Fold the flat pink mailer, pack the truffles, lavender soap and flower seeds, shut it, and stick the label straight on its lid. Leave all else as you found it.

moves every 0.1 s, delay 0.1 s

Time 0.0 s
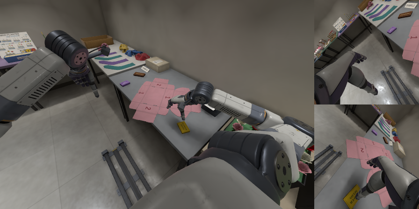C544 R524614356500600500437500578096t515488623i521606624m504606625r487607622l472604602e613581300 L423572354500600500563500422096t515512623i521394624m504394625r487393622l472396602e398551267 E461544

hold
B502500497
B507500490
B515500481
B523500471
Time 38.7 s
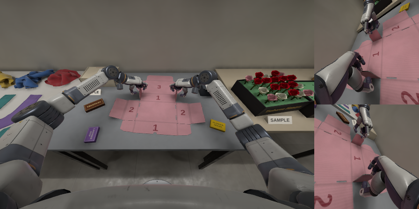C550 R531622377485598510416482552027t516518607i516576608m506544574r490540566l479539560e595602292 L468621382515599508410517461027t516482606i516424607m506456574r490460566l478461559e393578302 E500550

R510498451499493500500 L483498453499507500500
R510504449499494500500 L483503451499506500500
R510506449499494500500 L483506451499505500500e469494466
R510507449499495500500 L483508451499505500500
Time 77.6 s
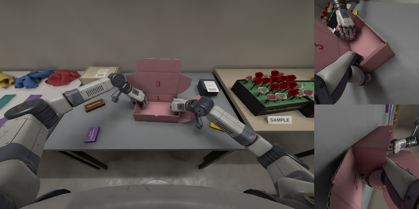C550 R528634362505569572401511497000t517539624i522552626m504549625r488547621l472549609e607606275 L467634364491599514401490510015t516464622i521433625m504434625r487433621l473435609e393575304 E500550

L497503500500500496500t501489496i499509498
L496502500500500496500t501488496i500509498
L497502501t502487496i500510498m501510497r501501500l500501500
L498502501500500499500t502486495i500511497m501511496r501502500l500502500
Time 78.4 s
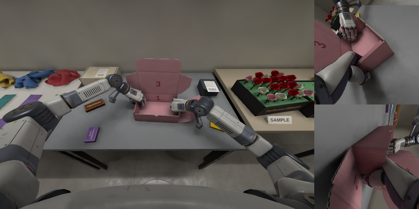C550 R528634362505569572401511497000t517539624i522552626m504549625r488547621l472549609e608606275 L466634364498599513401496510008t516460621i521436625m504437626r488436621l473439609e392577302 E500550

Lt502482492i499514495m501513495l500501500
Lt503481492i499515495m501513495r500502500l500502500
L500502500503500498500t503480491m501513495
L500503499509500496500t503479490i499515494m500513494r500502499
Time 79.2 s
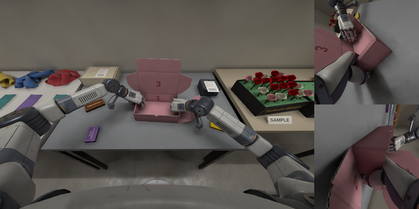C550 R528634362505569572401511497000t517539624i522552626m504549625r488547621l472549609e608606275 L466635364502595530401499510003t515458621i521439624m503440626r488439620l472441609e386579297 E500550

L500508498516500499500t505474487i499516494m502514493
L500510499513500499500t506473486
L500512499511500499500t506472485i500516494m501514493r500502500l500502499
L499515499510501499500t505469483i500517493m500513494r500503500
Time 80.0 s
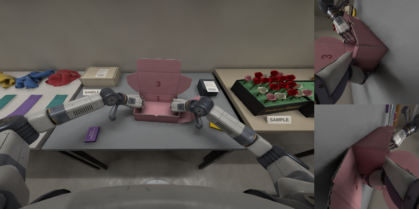C550 R528634362506569572401511497000t517539624i522552626m504549624r488546621l472549609e607606275 L467634365502583556400498508003t517460622i522442624m504442625r488441621l473442609e380580291 E500550

hold
L497523499508502498500
L497525499509502498500
hold
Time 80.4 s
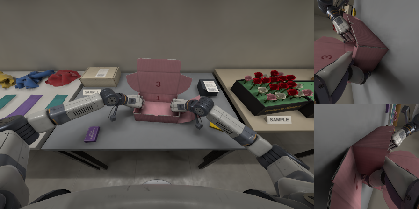C550 R528634362506569572401511497000t517539624i522552626m504549624r488546621l472549609e607606275 L467634365502582557400497508003t516460622i522442624m504442625r488442621l472442609e380581291 E500550

Ri497475487m501490494
hold
hold
hold
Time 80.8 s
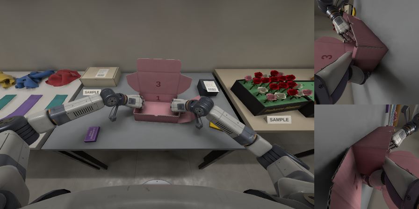C550 R528634363506569572401511497000t518539624i521552626m508549624r488546621l472549609e607606276 L467634365502582557400497507003t516461622i522442624m504442625r488442621l472442609e380581291 E500550

Lt502482492i499508497m500506497r500502499
Lt500499500i500501500m500501500r500501500l501500500
Lt500502500i500498500m500498500r500498500l500498500
Lt500503500i500496500m500495500r500495500l500495500
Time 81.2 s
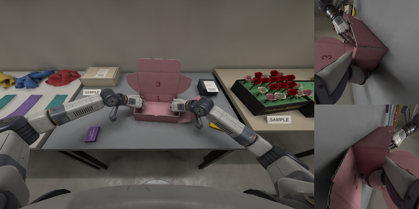C550 R528634363506569572401511497000t518539624i521552626m508550624r488546621l472549609e607606276 L467635365502582557400497508005t516462623i522442624m504442625r488442621l473442609e380581291 E500550

Li501494501
R500503503
L494522499i501494501
Li501493502
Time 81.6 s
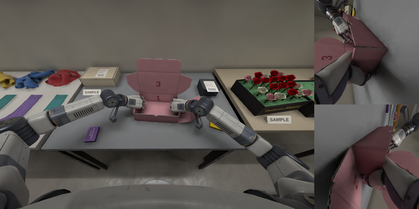C550 R528634362506569572401511497000t518539624i521552626m508550624r488546621l472549609e607606275 L467635365503581559400498508011t516466623i522442622m504437625r488437621l473438609e380581290 E500550

Rm497489493 Li501493502
Lt501500499i501492502
hold
Li501491503
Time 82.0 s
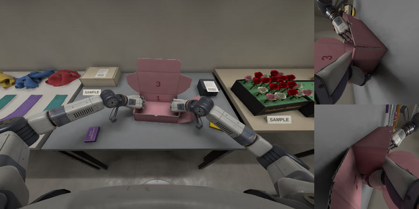C550 R528634362506569572401511497000t517540624i521552626m505549624r488546621l472549609e607606275 L467635365503581559400498508012t516466622i522440622m504437625r488437621l473437609e380581290 E500550

Rm500490494 Lt499505502i499492504m500498500r500498501l500496500
Lt499502502i499493503m500500499
Lt499495500i499497502m500501499
Rm503492496 Lt499502501i500495502m500499500
hold
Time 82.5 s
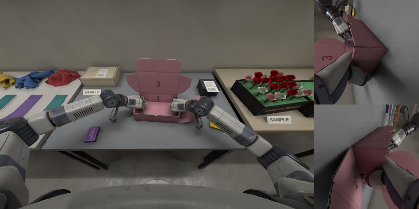C550 R528634362505569572401511497000t517540624i521552626m502549624r488546621l472549609e607606275 L467635365503581559400498508014t516468624i521440624m504437625r488435622l473434609e380581290 E500550

R500501503t501522491i499487495m501496498r500498499 L494521499t499503501i500500502m500504501r500506500l500504500
R500499502501500500500t499500500i500499500m499499499r500499500 L494519499502502500500t500501500
R500493501500501501500t500498500i500502500m498501500r500502500l500502500 L494516499499503500500i500501501m500505500r500506500l500504500
R501485500500502502500t500496500i500504500m499504500r500505500l499504500 L494512500496502500500i501503501m500506500r500506500l500504500
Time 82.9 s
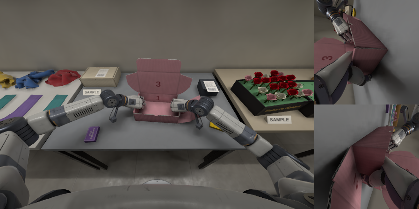C550 R528634362506569572401511497000t518539624i522552626m503550625r488547621l472549609e607606275 L467635365503581559400498508015t515470624i520441624m504438626r487438622l473435609e380581290 E500550

R503476498499502503500t499491499i500512499m499510500r500517502l500513500 L494509500494501501500m500506500r500506500l500504500
R504469497498503504500t498477499i499523499m498526501r499528500l500525500 L495507500494501501500t500501500i502504500m500506499r500506500l500504500
R506464498494503506500t498473499i499527499m500530501r498529500l500529501 L496507500496501501500i501506500m500500499r500500499l500504500
R508462497488502508500t499481500i499521500m501517500r500518499l502521501 Li501504500l500504500
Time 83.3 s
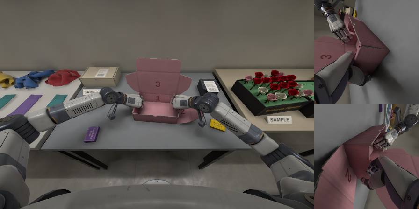C550 R530626361506570571400508500011t517532624i522560626m502557625r488557623l471557609e610603275 L467634364504585552401499510010t515470624i520444625m504444626r487445622l473440609e381580291 E500550

R517466495485501509500t499491500m501511499l501513499 L498507500t500499500i500499500m500501500r500501499l500506500
R531475495486501509500m502505500r501506500l501506499 Lt501483495i500505497m501506498r500502499l500506500
R544485495488501509500 Lt503468487i499512493m501510496r501503499
R551491494489501510500 Lt505460479i499519490m501511494r501504498
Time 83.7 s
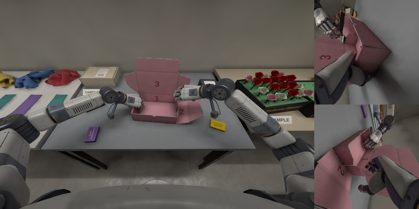C550 R536611358499581558400497502059t515509624i521584626m502582625r487581622l473584610e616594276 L466635364504586551401499511009t515471624i520448625m504445625r487446621l473446609e381580291 E500550

R555496495488501511500m501500500 Lt505462480
R555501497488500512500 Lt506462481i500520490m501511495l501502499
R554507499488500512500
R552513499489500512500
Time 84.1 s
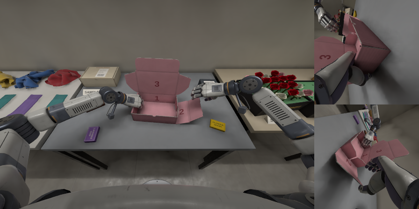C550 R560607355484589542402480505061t515509624i521585626m504584625r487585622l472587610e626587265 L466635364504586551401499511003t515467623i520448624m505448624r488448620l473449609e381580291 E500550

R544521499491499512500
R531532500495498510500
R515537501499498508500
R498534502500499506500
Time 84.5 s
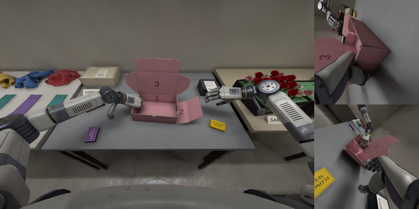C550 R578616354468589531407464507061t515509624i521585626m504584625r487585622l472587610e626589261 L466635364504586551401498511003t515467623i520449624m506449625r488448620l473449609e381580291 E500550

R485521502501499505500
R477505503501499504500
R474492503501499505500
R473483503501498506500 Lt506462480m499511493
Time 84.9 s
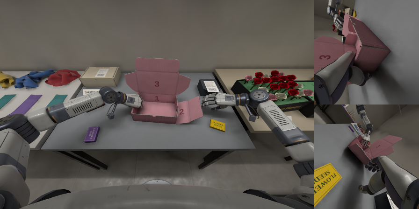C550 R574624354459586531410456505061t515509624i521585626m504584625r487585622l472587610e622596261 L466635364504586551401498511003t515467623i520449624m506449625r488448620l473449609e381579291 E500550

R473479504502497508500
R472478505502497509500
R471481505503496510500
R470486506505495510500
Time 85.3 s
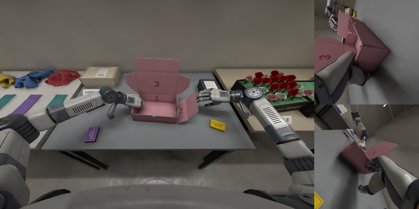C550 R563617355451581532415448501061t515509624i521585626m504584625r487585622l472587610e619599265 L466635364504586551401498511003t515467623i520449624m508449624r488448620l473449609e381580291 E500550

R467491507507493510500 Li499518490m497512493l502501500
R466495508508492510500m500501500e479514516
R465499508507492509500
R466501507507493506500 Li498517491m497513493
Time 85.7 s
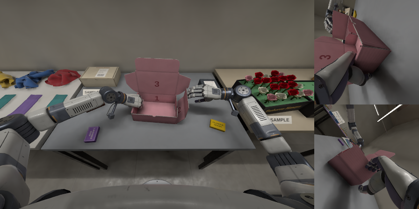C550 R547611358435568533425435487061t515509624i521584626m504584625r487585622l472587610e611605271 L466635364504586551401498511003t516467623i521449624m508449624r488448620l474449609e381580291 E500550

R467504506506495502500
R469505505506498496500i501500500
R474507504505501490500 Lm499512494l500502499
R478507502504503485500
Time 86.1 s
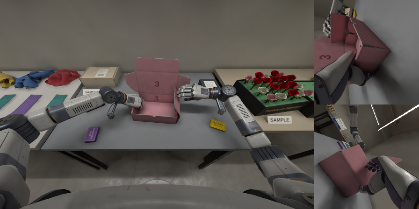C550 R533611360430563534429434476061t515509624i521585625m504585625r487585622l472587610e603609277 L466635364504586551401498511003t516467623i521449624m506449624r488448620l474449609e381580291 E500550

R483509501504505482500
R487510500504506482500
R491512499503507482500
R492515499502508483500
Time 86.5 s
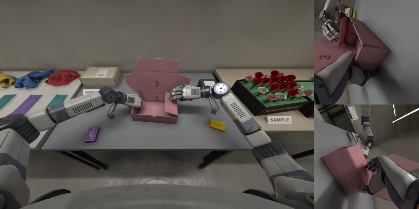C550 R526615361449575542414455477060t515509624i521584625m504585625r487585622l472587610e605606279 L466635364504586551401498511003t516467623i521449624m506449625r488448620l473449609e381580291 E500550

R494517499501507486500e507491503
R497516500500505490500 Lt506461480i498517492m499512492
R500512500500503493500
R500506500 Lm500511493l501502499
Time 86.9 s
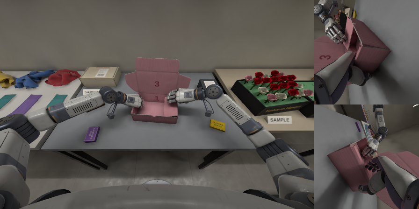C550 R525621360470583547404474485061t515509624i521585625m504585625r487585622l472587610e608602279 L466635364504586551401498511003t516467623i521449624m505449625r488448620l473449609e381579291 E500550

Li498515493m503507497
hold
Ri500499500 Li498516492m501510495l500501500
hold
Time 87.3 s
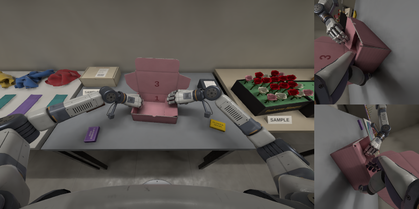C550 R525622360473584548404477486061t515509624i521585625m504585625r487585622l472587610e608602279 L466635364504586551401498511003t516467623i521449624m504449625r488448620l474449609e381579291 E500550

R499503501499501499500t500506500i500500499m500495500r500495500l500496500
R499505500498502498500i501500500 Li499518491l501502499
R498506498497503498500i501500500m500495500r500495500
R498507497496504497500t500504500i500500501m500495500r500495500l500497499
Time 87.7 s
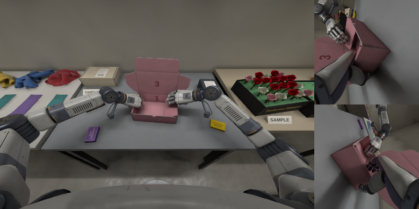C550 R525623360474584547403477487057t515511624i521585625m504583625r487583622l473585610e608602280 L466635364504586551401498511003t516467623i520449624m503449625r488448620l473449609e381579291 E500550

R498508497495505496500t500504500m500495500r500495500l500497500
R498507497495504496500m500495500r500494500l500496500
R498507497495504496500t500504500i500501500m500501500r500494500l500495500
R499508498494503495500i500501500m500501500r500494500
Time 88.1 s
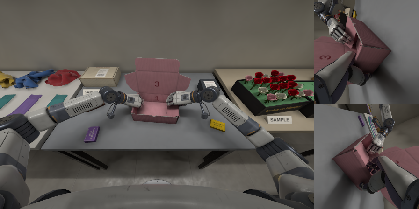C550 R524626358481588544402481495050t515517624i521586626m504577625r487577622l472581609e607602280 L466635364504586551401498511003t516467624i521449624m503449625r488448620l474449609e381579291 E500550

R501507500494503494500t500503500r500494500l500496500 Lt504462480i498517492m502511494l500502499
R502506502493503494500t500503500r500494500l500495500
R502506502492503494500t500503500i500501500r500499500l500495500
R502506502493502494500t500503500l500495500 Lm498513491
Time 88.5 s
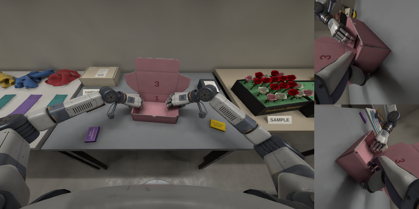C550 R525629357491593535401489501047t515520624i521587626m504579626r487570622l472574609e606601283 L466634364504586551401498511003t516467624i521449624m507449625r488448620l474450609e381579291 E500550

R502506502493502494500t500503500l500495500
R502507502493502494500t500503500i500501500l500495500
R502506502493502494500t500503500l500495500 Lt504461480i498515493m500511494
R502505502493501495500t501513497i500493500m500495499r500507499l500511500
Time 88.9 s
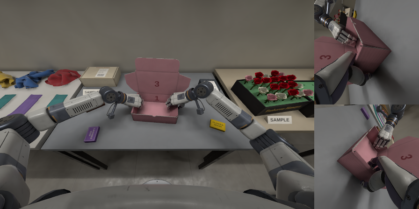C550 R526631357500597526400498505044t515524624i521587626m504578626r487571622l472568609e603599288 L466634364504586551401499511003t516467624i521449624m504449624r488448620l474450608e381579291 E500550

R502504501494501495500t502528490i500483499m500490498r500506499
R502504502495501495500t504538482i500475496m501486496r500504500l500510500
R502504502495501496500t503529486i500482497r501496499
R500504501495501497500t504528486i499483496m501484496l500496500
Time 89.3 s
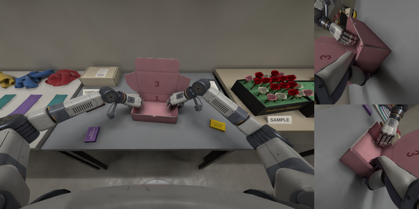C550 R527633357508598517400507507021t516539620i521576625m504574625r487576621l472578609e601598291 L466634364504586551401499511003t516467624i522449624m504449624r488448620l473450608e381579291 E500550

R498503501496501497500t503525488i499485496m500485496r500494499l500495500
Ri499485496m500485496r500496500l500494500
Rt504525488i500486497m500485496r500496500l500496500
Ri500487497r500496500
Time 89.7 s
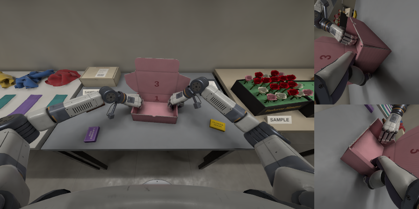C550 R528633357512599512401511507011t516544619i520570624m504569624r488571621l472574609e599597294 L466634364504586551401499511003t516467624i522449624m504449624r488448620l473450608e381579291 E500550

Rt504525487i500487497r500496500l501498500
R497503501500500502500
R498503501500499503500m500486494r500496499
R499503501500499504500r500496499
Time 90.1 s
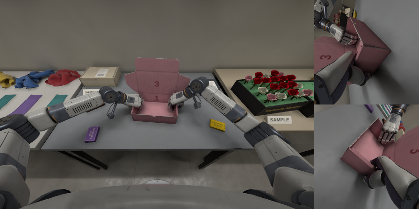C550 R528633357511599512401510507009t516544620i521568624m504568625r488567621l473570610e599597293 L466634364504586551401499511003t516467624i522449624m504449624r488448620l473450608e381579291 E500550

R499503501500500504500
R499503501500500504500
hold
R498502501
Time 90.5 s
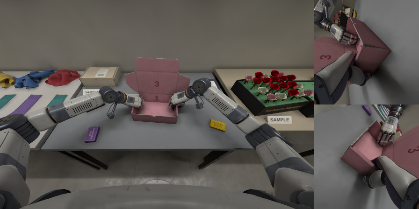C550 R529633357506599512400505506007t516545619i521568624m504568625r487567621l473570610e600598292 L466634364504586551401499511003t516467624i522449624m504449624r488448620l473450608e381579291 E500550

hold
Rt504522488i500488496m501486494r501495499
hold
R498503500503500501500t505524488i500486496m501483494l500498500
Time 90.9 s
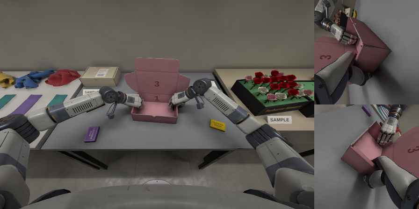C550 R529633357505599512400505506007t516546619i521568624m504568625r487567621l473570610e601598292 L466634364504586551401499511003t516467624i522449624m504449624r488448620l473450608e381579291 E500550

R500504499509500503500
R501505498514500503500
R500506498517500500500m500485493r500495498
R499506498518500499500t504523488i499486496m500483493r500494498l500498500
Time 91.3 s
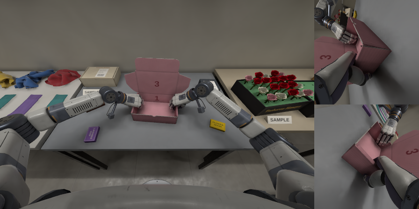C550 R529634357503597523400501506003t516548619i521566624m504566626r488566621l473568610e604599287 L466634364504586551401499511003t516467624i522449624m504449624r488448620l473450608e381579291 E500550

R499508498518500498500
R499509498516500498500 Lt503461480
R499511499514500499500t506524486i499488496m501484492
R500513499512499499500t506526485
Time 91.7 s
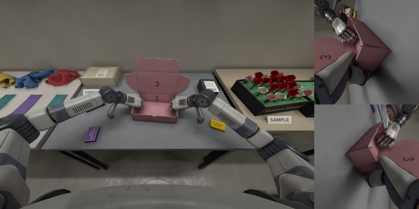C550 R529634357505589546400502507003t515546621i521565624m504564626r488564621l473566610e608601280 L466634364504586551401499511003t516467624i522449625m504449624r488448620l473450608e381580291 E500550

R501515499510499499500t505529482i500488496m501488495r500497499
R502518499509499499500
R502521499509498499500
R502522498509498499500
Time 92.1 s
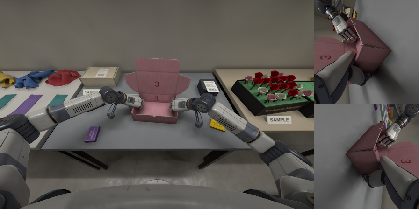C550 R529634358507583555400502508003t517545621i521563623m505563625r488564620l473566610e609603278 L466635364504586551401499511003t516467624i522449625m504449624r488448620l473450608e381580292 E500550

hold
R502523499
hold
hold
